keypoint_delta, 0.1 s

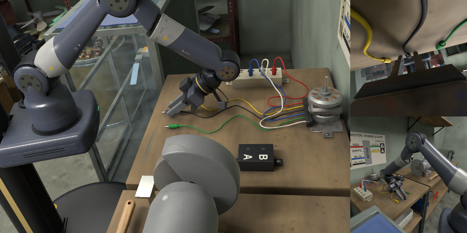R -108 631 935, -79 61 10, -13 0 -99, 28. Camera 647, -9 57 81, 99 15 0

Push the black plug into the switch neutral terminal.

R500501500497499473504499528
